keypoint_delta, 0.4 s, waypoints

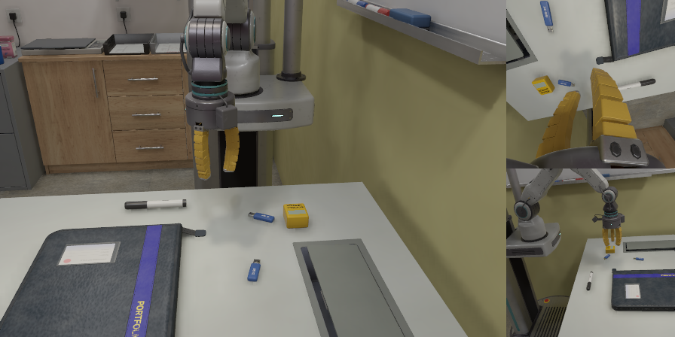R -76 380 802, 0 100 1, -100 0 -10, 39. Camera 1275, 0 43 90, 100 0 0

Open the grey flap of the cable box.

R619586423495501497504501498
